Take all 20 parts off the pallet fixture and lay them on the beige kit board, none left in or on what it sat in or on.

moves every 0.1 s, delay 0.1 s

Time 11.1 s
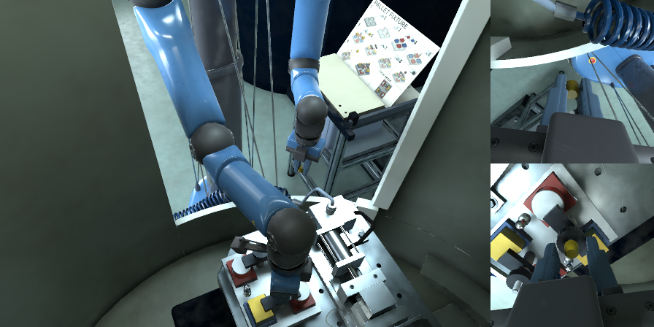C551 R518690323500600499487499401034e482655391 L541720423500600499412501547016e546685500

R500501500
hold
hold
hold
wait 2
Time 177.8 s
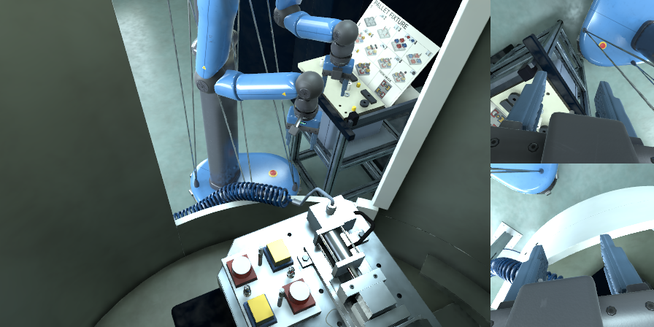C551 R541722448500600500596500471064e472683484 L576721509500600501404500529058e539685576

B505491477
B502497490
B502497492
B506493482
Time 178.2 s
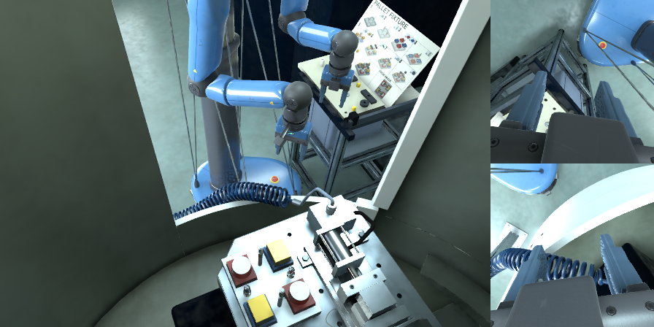C551 R534722440500600500593500464064e468683481 L573721498500600501407500536058e543685567

B510488468
B514483456
B517479445
B519475437
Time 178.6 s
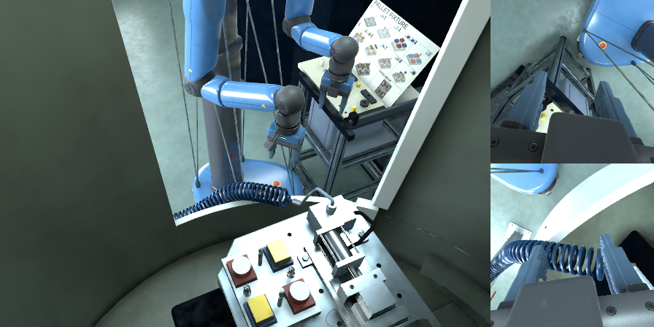C551 R527721432500600500589500455064e464683478 L571721486500600500411500545058e546685558

B520473431
B521472428
B520473428
B519474430
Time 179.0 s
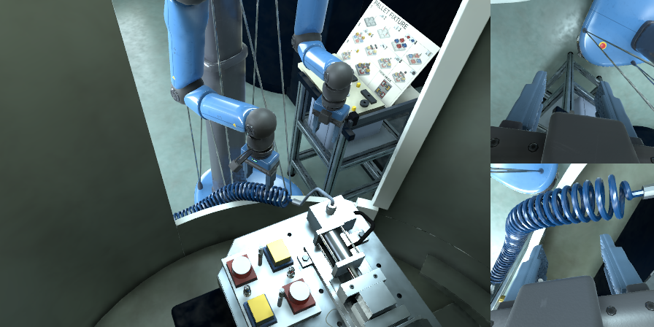C551 R506721413500600500578500438064e455683471 L561721456500600500422500562058e552685532

B519475434
B517478442
B514482452
B511487464
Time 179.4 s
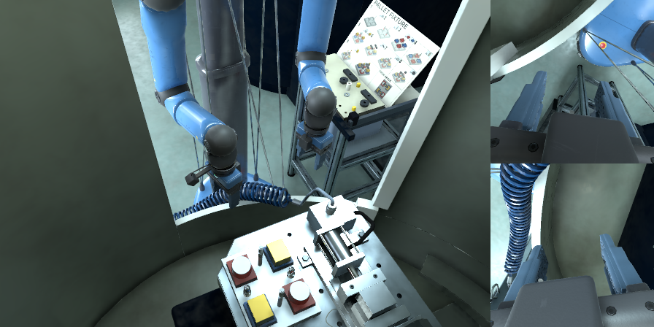C551 R483722400500600500564500423064e445683468 L546721431500600500436500577058e552685508

B508491476
hold
hold
hold
